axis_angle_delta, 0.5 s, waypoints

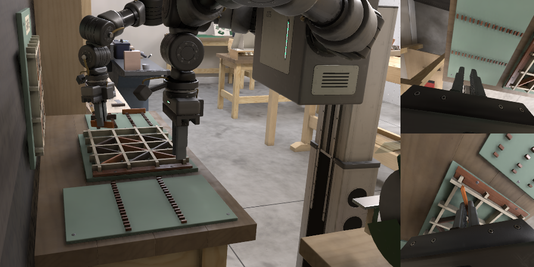R 601 -230 57, -7 6 -100, -61 -79 0, 6. L 435 273 135, 0 0 -100, 12 -99 0, 15. Camera 574 1086 437, -21 -93 -30, -98 21 4

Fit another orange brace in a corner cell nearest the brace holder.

right position: 0.0 1.5 -0.7; rotation: 0.17 -0.09 -0.98 0.6; gripper: 0.0
left position: 0.0 0.0 0.1
